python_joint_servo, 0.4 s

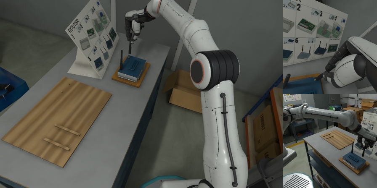R joints 80 40 56 6 55 -42, 283 -775 175, 9 -4 -100, 49 -87 7, 0, tips 21 51 176, 24 77 178, 9 64 89, -15 61 79, -31 59 72. Torso joints 438. Camera 360 102 726, -14 -66 -74, -99 8 11
arm.servo_j([1.394, 0.695, 0.971, 0.108, 0.966, -0.740])
arm.gripper.move(0.000)
arm.move_thumb(0.021, 0.051, 0.176)
arm.move_index(0.024, 0.077, 0.178)
arm.move_middle(0.009, 0.064, 0.089)
arm.move_ring(-0.015, 0.061, 0.079)
arm.move_little(-0.031, 0.059, 0.072)
torso.move(0.438)

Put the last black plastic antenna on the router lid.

arm.servo_j([1.394, 0.697, 1.006, 0.132, 0.916, -0.740])
arm.move_thumb(0.022, 0.060, 0.174)
arm.move_index(0.025, 0.067, 0.175)
arm.move_little(-0.030, 0.059, 0.073)
